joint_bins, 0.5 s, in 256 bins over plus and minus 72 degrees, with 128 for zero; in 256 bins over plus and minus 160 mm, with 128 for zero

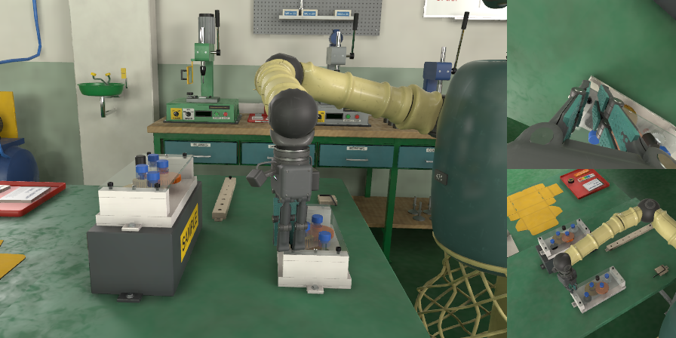R joints 104 2 83 92 104 84 -99, 626 269 944, -1 0 -100, 13 -99 0, 16. Torso joints 552. Base. Camera 761 1029 1271, -9 -97 -25, -100 8 2

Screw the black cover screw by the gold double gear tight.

124 127 132 128 124 132 54 0 128 128 128 128
